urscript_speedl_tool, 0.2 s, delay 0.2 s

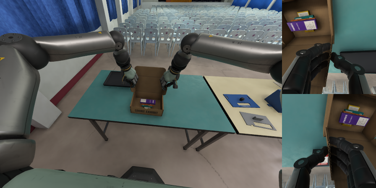R 169 427 490, -11 96 25, -99 -8 -14, 0, tips 0 -8 144, 23 7 146, 0 6 146, -23 6 146. L -62 427 516, 16 96 22, -94 8 33, 0, tips 0 9 144, 23 -4 145, 0 -5 145, -23 -7 146. Base. Head 6 46. Camera 630, 0 72 70, 100 0 0

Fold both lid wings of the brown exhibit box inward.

speedl(in_tool([0.041, 0.028, 0.012, 0.01, -0.40, 0.49]), a=5) # right
rq_move(254) # right
set_thumb([0.000, 0.000, 0.000]) # right
set_index([0.000, 0.000, 0.000]) # right
set_middle([0.000, 0.000, 0.000]) # right
set_ring([0.000, 0.000, 0.000]) # right
speedl(in_tool([0.046, -0.026, 0.012, -0.01, -0.41, -0.48]), a=5) # left
rq_move(255) # left
set_thumb([0.000, 0.000, 0.000]) # left
set_index([0.000, 0.000, 0.000]) # left
set_middle([0.000, 0.000, 0.000]) # left
set_ring([0.000, 0.000, 0.000]) # left
set_base([0.000, 0.000, 0.00])
set_head([0.00, 0.00])
